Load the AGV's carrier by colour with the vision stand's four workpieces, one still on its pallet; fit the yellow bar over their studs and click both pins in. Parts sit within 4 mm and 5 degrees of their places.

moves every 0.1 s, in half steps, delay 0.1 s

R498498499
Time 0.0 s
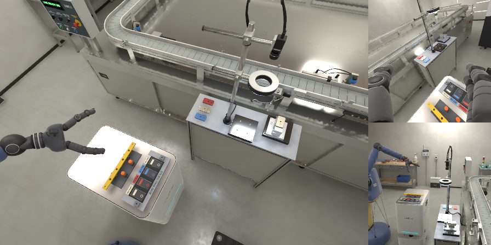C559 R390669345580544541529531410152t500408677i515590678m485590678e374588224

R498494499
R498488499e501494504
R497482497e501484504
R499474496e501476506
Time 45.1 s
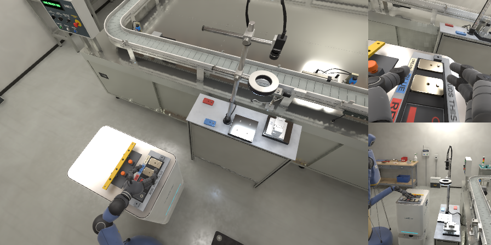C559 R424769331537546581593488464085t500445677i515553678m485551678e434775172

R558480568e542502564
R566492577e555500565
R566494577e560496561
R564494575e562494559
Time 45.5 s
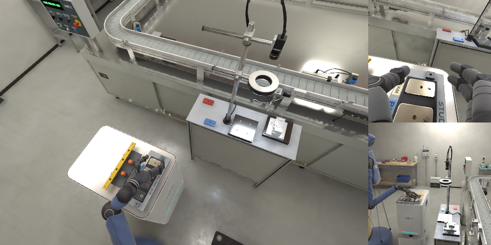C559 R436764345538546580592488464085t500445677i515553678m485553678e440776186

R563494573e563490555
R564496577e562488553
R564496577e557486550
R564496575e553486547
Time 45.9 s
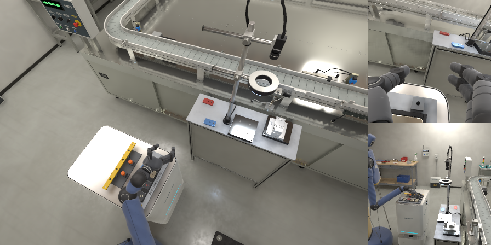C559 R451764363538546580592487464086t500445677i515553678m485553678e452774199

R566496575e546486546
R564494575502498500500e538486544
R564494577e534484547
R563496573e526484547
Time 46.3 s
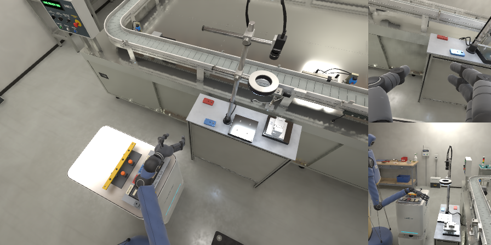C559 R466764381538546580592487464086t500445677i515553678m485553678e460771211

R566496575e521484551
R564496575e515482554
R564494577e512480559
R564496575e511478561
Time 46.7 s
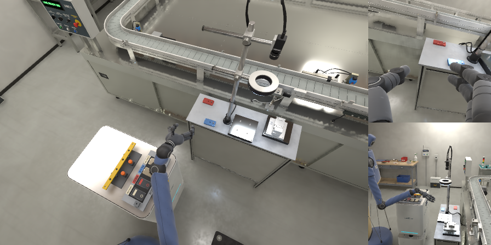C559 R480764398538546580592487464086t500445677i515553678m485553678e465767223

R563496573e511476561
R564496575e512472565
R564498575e511468569
R559504574e509466570
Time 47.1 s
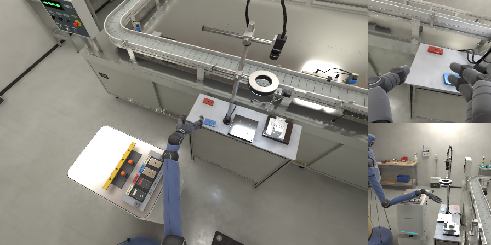C559 R495764416538546581592487464086t500445677i515553678m485553678e467761237

R555510575e509464570
R546520571e506462568
R539526567e504462567
R529530559e501464562
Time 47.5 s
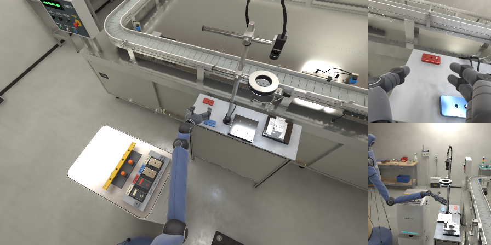C559 R508767433537546581593488464086t500445677i515553678m485553678e469753252

R519528545e500470549
R507514521e501480529
hold
hold
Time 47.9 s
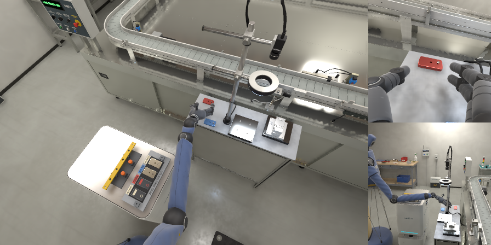C559 R513773444537546581593488464086t500445677i515553678m485553678e469748262

hold
hold
R502496501
R521496509
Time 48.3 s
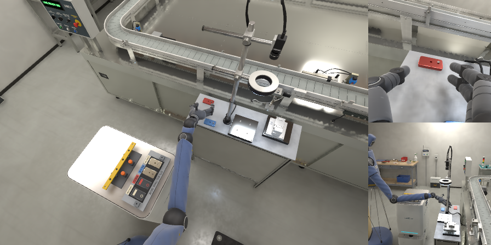C559 R513773443537546581593488464086t500445677i515553678m485553678e469748261

R543494516
R559494523
R566496525500500500500
R570492526e533452543
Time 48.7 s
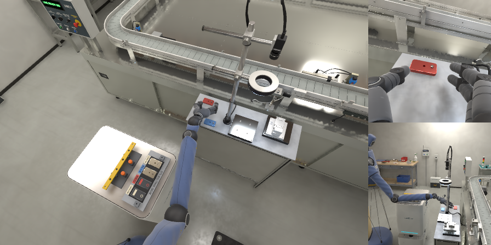C559 R521773447537546581593488464086t500445677i515553678m485553678e472743266

R566494525e533450543
R556500519e526452541
R543504514
R522502507
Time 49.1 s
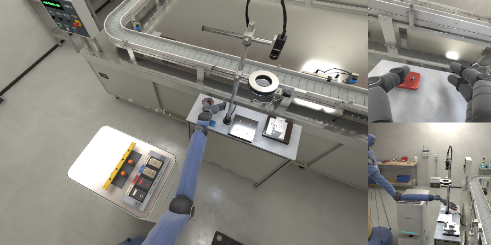C559 R536774454537545581593488464086t500445677i515553678m485553678e478734274

hold
hold
hold
hold
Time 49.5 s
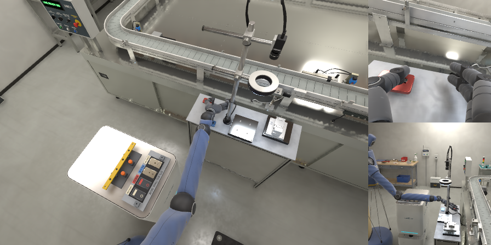C559 R539775455537545581593488464086t500445677i515553678m485553678e479732276

hold
hold
R500494498
hold
R498494499
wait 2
R479494507
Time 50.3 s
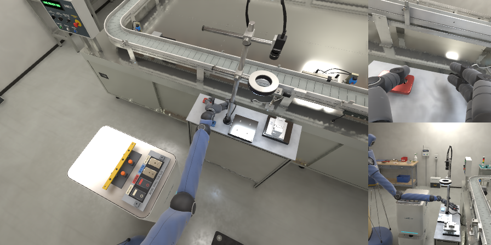C559 R539774455537545581593488464086t500445677i515553678m485553678e479732276

R459492518
R445490528
R440492531
R437492530
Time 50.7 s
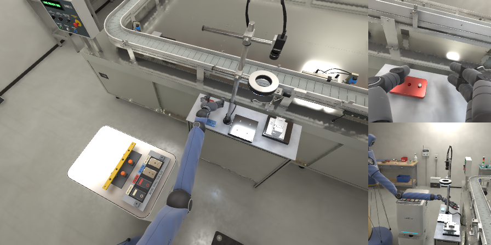C559 R530773460537545581593488465086t500445677i515553678m485553678e475731279

R439492529
R448498525500500498500
R461506518
R479502507e496482519
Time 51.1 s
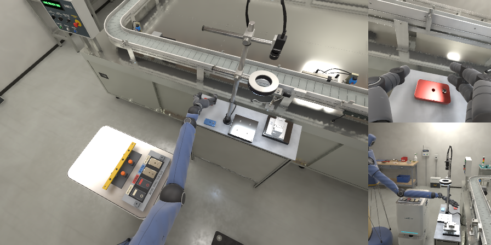C559 R518774466537545581593487465086t500445677i515553678m485553678e467728285

hold
hold
hold
R498496499
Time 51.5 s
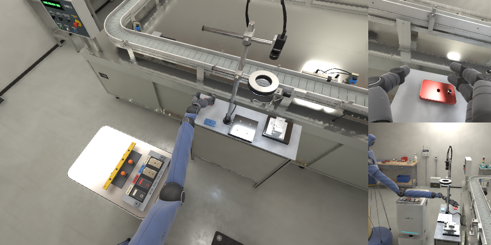C559 R517774467537545581593487465086t500445677i515554678m485553678e467727286

R499496496
R504492483
R508492467
R512498464
R509508469500500502500
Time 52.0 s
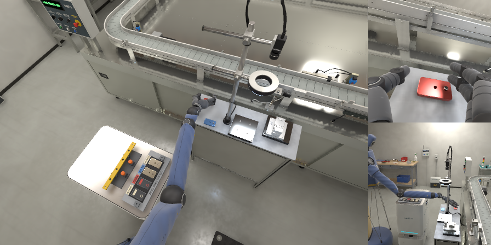C559 R518774464537545581593487465086t500445677i515554678m485553678e468730283

R503506485
hold
R498494499
hold
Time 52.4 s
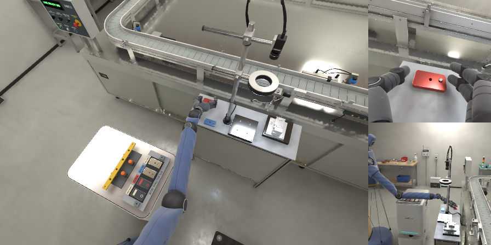C559 R519776460537546581593488465086t500445677i515554678m485553678e469733279

hold
R500498498
R500504498
R500506498501500498500
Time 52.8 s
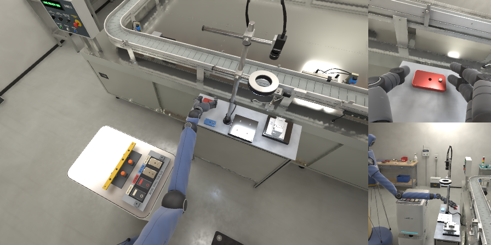C559 R520776460537546581593488464086t500445677i515554678m485553678e469734279

R500504498
R500504498
R500504498
R497506497
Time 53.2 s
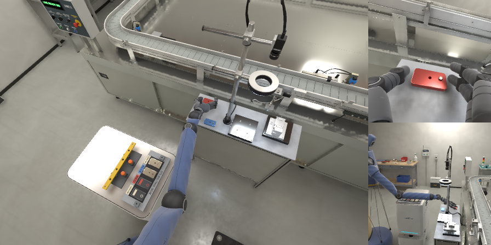C559 R520778460537545581593487464086t500445677i515554678m485553678e469733279

R497504497
R497506497
R498506499
R498496499
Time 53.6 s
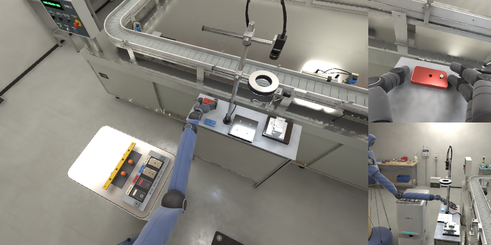C559 R520780460537545581593488464085t500445676i515554678m485553678e469734279

hold
hold
hold
hold
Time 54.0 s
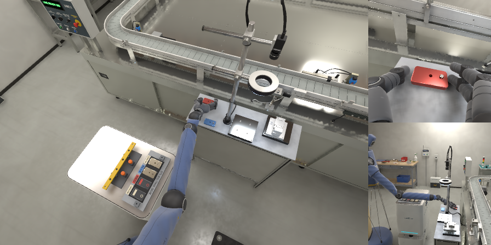C559 R520780460537545581593488464085t500445676i515554678m485553678e469733279

hold
Rt500503500i500496500m500497499
Rt500512500i500488500m500489500
Rt500512500i500488500m500494500
Rt500512500i500489500m500503500
Rt500505499i500499500m500494499
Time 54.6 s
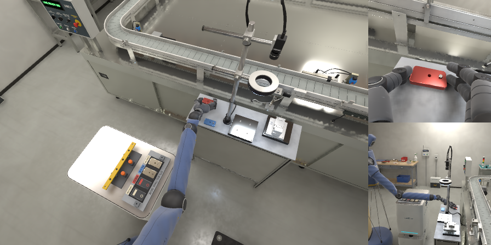C559 R520780460537545581593488464073t500451677i515544678m485549678e468733279

R500494498t500510498i500496499m500484498
Rt500515497i500491498m500476497
Rm500479497
Rt500520496i500490498m500475497
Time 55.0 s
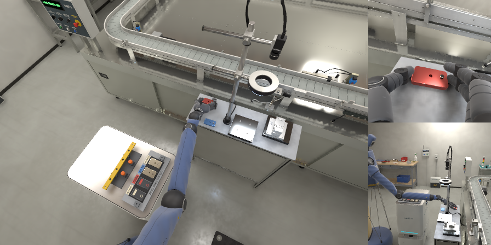C559 R520780460537545581593487464067t500455676i515538677m485551678e469733279

R497494497i500493499
Rt500520496m500474496
Rm500473496
hold
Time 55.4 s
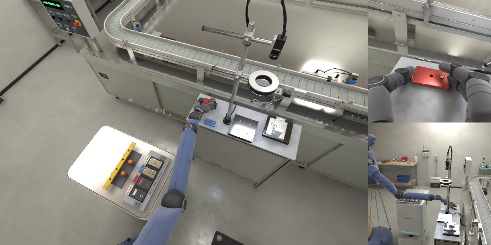C559 R520780460537545581593487464060t500456676i515528675m485551678e469734279

R498482499
R497456497
R491438488
R476434469
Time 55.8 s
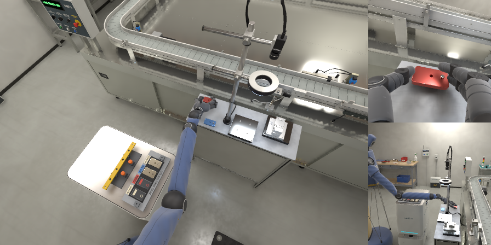C559 R520774459537545581593487464060t500456676i515527675m485551678e469734279

R459448448e497540455
R444474429e493554436
R434492415e486560425
R431500410e485558421
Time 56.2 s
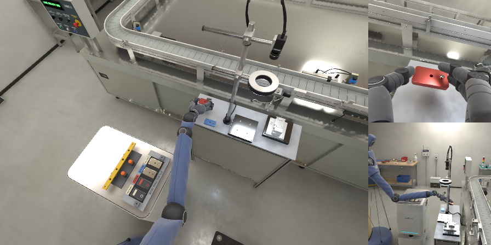C559 R511766446537545581593488464060t500456676i515527675m485551678e468744267

R431500412e485552423
R431502412e486548425
R431500412e486542427
R431500412e486538427
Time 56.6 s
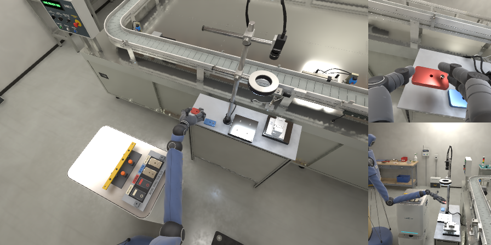C559 R496765426537545581593488464060t500456676i515527675m485551678e465757248

R431500412e487534429
R431502412e489530431
R433500411e490524433
R431502410e488522433
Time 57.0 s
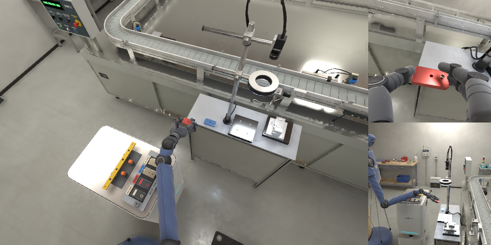C559 R482766407537545581593488464060t500456676i515527675m485551678e463765231

R431500412e487520437
R431502412e485520440
R433502411e484516442
R433502411498500500500e480514443
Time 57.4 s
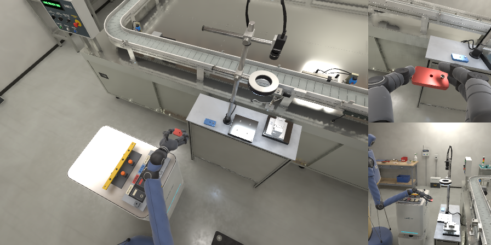C559 R468766387537545581593488464060t500456676i515527675m485551678e460770215

R431500410e472514443
R431500410e466514444
R431502410500502498500e462512443
R431502410e455512441
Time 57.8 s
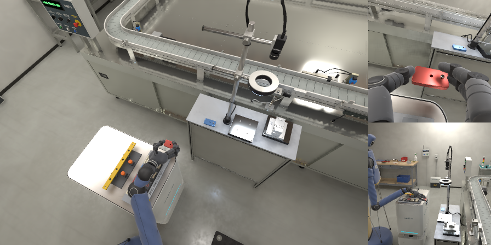C559 R454766367537545581593488465060t500456676i515527675m485551678e455773201

R433500411e450510440
R433502411e446508437
R431502412e443506436
R431500412e445502433
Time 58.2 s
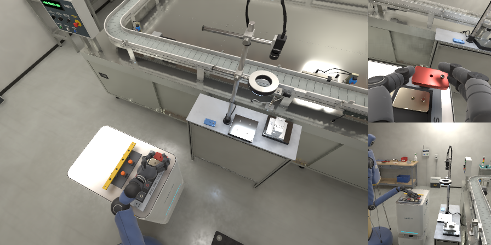C559 R439766347537545581593487465060t500456676i515527675m485551678e445775187

R431502410e443498427
R433504411e447494424
R439510418e456492428
R445522427e471490431
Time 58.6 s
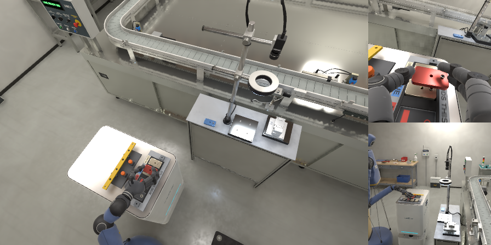C559 R425766327537545581593487464060t500456676i515527675m485551678e434775170

R452530438e483490438
R461534450e494490450
R474528467e500492465
R486512483e500496484
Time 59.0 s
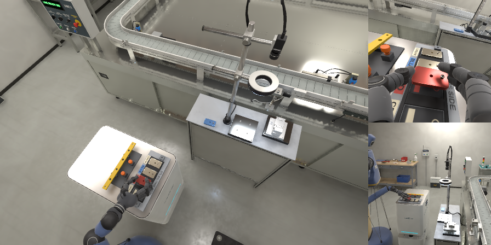C559 R416773315538545581592487464060t500456676i515527675m485551678e430773156

R495502495498500500500e500498498
hold
hold
hold
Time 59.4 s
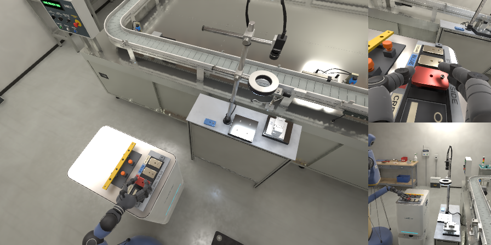C559 R415774314538546580592487464060t500456676i515527675m485551678e430772154

hold
hold
R498498499
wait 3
R500502498
R500506500
R500506500
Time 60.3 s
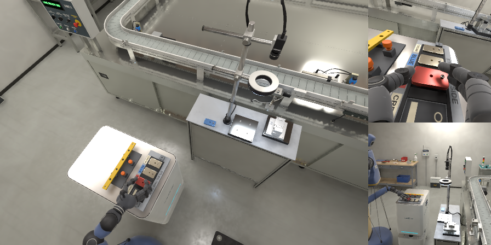C559 R416775314538546580592487464060t500456676i515527675m485551678e430772154

R500506500
R500506498
R500506498
R498508499
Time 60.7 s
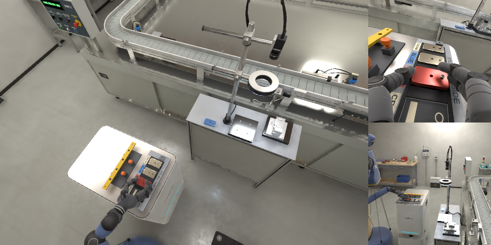C559 R416777314538546580592487464060t500456676i515527675m485551678e431772154

R498508499
R498506499
R498496499t500518496m500475496
hold
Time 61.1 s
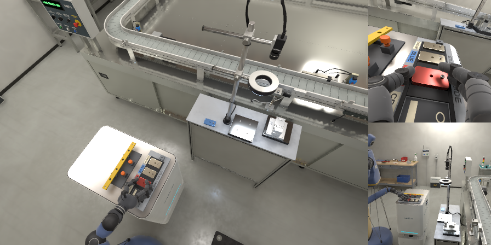C559 R416778314538546580592487464060t500456676i515527675m485551678e432772154

Rt500518497m500473496
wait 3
Rt500515497m500476497
Rt500506499m500490499
Rt500499500m500501500
Rt500498500i500502500m500502500
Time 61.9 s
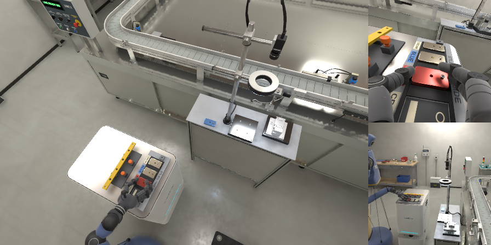C559 R416778314538546580592487464061t500456676i515527675m485552678e431772154

R500498498t500497500i500504500m500503500
Rt500496500i500505500m500504500
R498500499t500491500i500517502m500508500
Rt500490500i500520502m500506500
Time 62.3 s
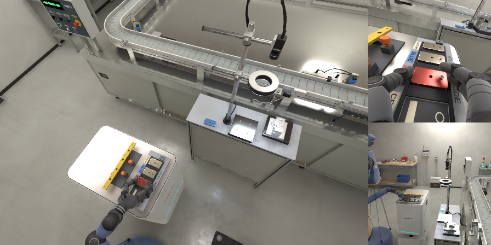C559 R416778314538546580592487464067t500453676i515530675m485555678e432772154

R498498499t500492500i500517502m500501500
Rt500498500m500497500
Rt500501500i500504500m500495500
Rt500502500i500502500m500494500
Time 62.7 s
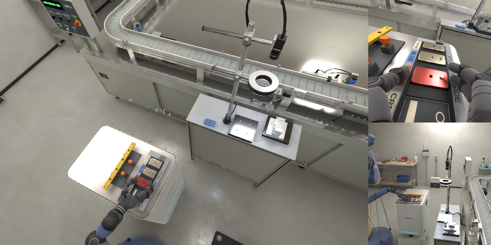C559 R416778314538546580592487464088t500444676i515550678m485559678e432772154

Rm500495500
hold
Rm500497500
Ri500502500m500499500
R502490510m500499500
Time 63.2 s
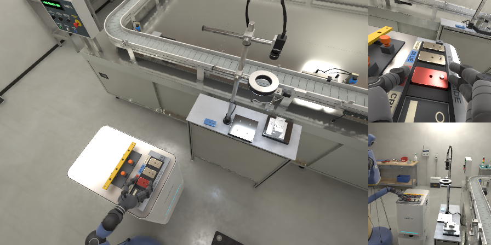C559 R416778314538546580592487464085t500445676i515552678m485554678e432772154

R510480522
R518482539501498498500
R523492552
R523500554500498498500e524508550
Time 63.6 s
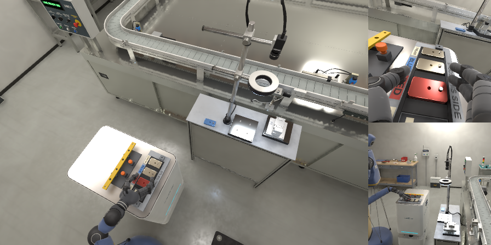C559 R419776321537545581593486465085t500445676i515553678m485553678e432773158

R519500545e525506543
R511498526
R502496508
hold
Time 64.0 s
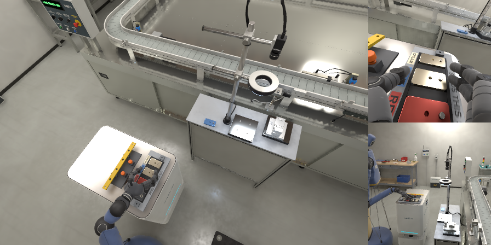C559 R423776329537545581593486465085t500445676i515553678m485553678e435775167

hold
hold
R500502498
R499506496
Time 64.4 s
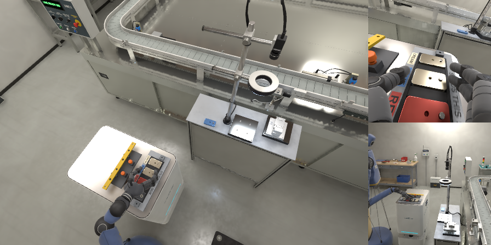C559 R423776329537545581593486466085t500445676i515553678m485553678e436775167

R497506497
R498506499
R498506499
R498508499
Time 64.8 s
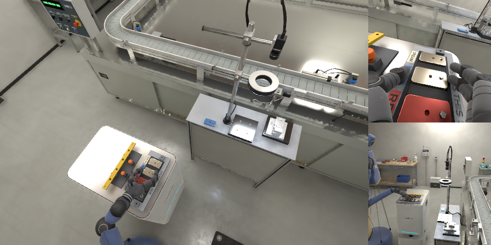C559 R423778329537545581593486465085t500445676i515553678m485553678e436774167

hold
R498498499t500499500
hold
R498498499
